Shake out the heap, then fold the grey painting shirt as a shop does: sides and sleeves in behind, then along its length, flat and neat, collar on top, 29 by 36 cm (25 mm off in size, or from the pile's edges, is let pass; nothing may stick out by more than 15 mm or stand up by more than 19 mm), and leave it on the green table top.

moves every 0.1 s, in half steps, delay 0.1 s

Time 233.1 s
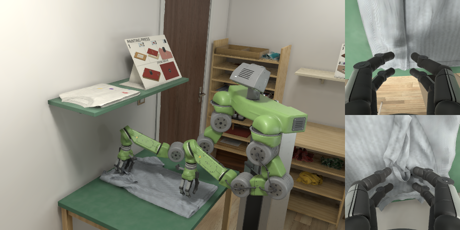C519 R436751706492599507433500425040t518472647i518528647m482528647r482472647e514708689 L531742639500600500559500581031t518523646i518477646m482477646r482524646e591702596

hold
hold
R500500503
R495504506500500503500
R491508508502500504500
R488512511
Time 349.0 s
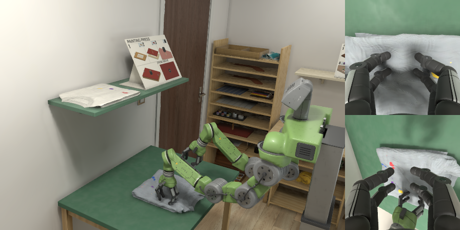C519 R531720684459588523576547456030t518477646i518523647m482523646r482477647e617708651 L502757644498600501414498550045t518531647i518470647m482470646r482531647e560710594

L501478498
L501470498
L502466501r500500501
L500464503t500499499i500501499r500499500
L500466503r500498500
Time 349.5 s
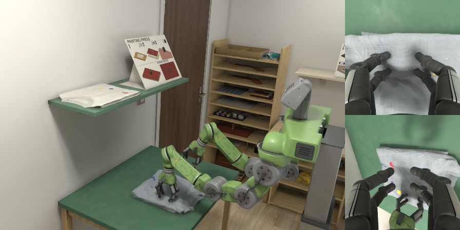C519 R531720684459588523576547456030t518477646i518523647m482523646r482477647e617708651 L502752644498600501413498550046t519531647i518469647m482469647r482533647e560707594

L499472502
L494476508502500501500
L483476514
L478478520502500504500
L476484522503500505500
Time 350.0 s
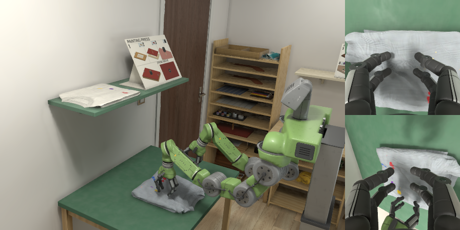C519 R531720684459588523576547456030t518477646i518523647m482523646r482477647e617708651 L499744646498600501414497550044t519530646i518470646m482469647r482531647e557702596

L483490517
L491494508
hold
L503498497
hold
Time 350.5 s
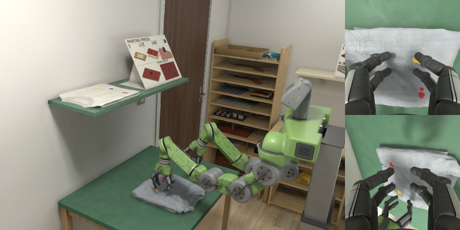C519 R531720684459588523576547456030t518477646i518523647m482523646r482477647e617708651 L495742650496600503414495550044t519530646i518470646m482469647r482531647e555699599

L497500503
L487504513500500503500
L474506522502500504500
L463510532
L461512535503500503500
